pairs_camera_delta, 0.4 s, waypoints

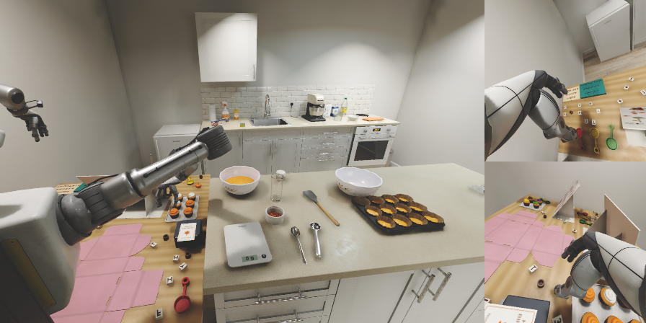R -375 214 1008, -3 100 7, -100 -3 9, 62, tips 12 12 134, 26 89 136, 7 90 136, -11 43 71. L -995 -125 999, 1 91 41, 51 35 -79, 79, tips 11 -3 133, 26 -99 135, 7 -99 135, -11 -43 72. Base. Camera 779, -1 -91 -41

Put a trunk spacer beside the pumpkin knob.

R: position x=-5 y=+104 z=+7 rotation rx=-2.6 ry=-13.8 rz=-6.6 grip=-1 thumb thumb_x=+0 thumb_y=+0 thumb_z=+0 index index_x=+0 index_y=+0 index_z=+0 middle middle_x=+0 middle_y=+0 middle_z=+0 ring ring_x=+0 ring_y=+0 ring_z=+0 | L: position x=+0 y=+0 z=+0 rotation rx=+0.0 ry=+0.0 rz=-0.1 grip=+1 thumb thumb_x=+0 thumb_y=+0 thumb_z=+0 index index_x=+0 index_y=+1 index_z=+0 middle middle_x=+0 middle_y=+0 middle_z=+0 ring ring_x=+0 ring_y=-1 ring_z=+0 | base forward=+0 left=+0 turn_left=+0.0
